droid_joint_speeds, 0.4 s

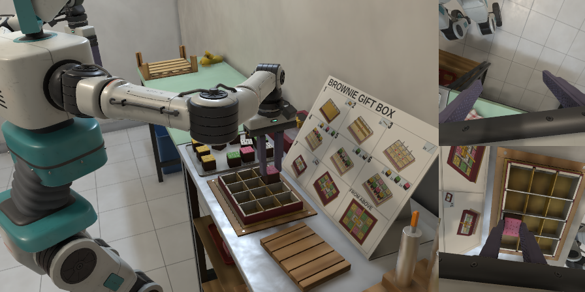R joints 79 79 -83 101 -93 86 140, 414 -446 65, 0 0 -100, -89 46 0, 33. L joints 104 70 -76 125 -70 108 -120, 330 291 237, 0 0 -100, 0 100 0, 128. Torso joints 335. Base. Camera -307 -999 620, 62 64 -47, 69 -72 -8

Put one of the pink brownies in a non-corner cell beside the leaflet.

[-0.10, -0.02, -0.05, -0.03, -0.05, -0.13, 0.00, 0.70, 0.00, 0.00, 0.00, 0.00, 0.00, 0.00, 0.00, 0.00, 0.000, 0.000, 0.000, 0.000]
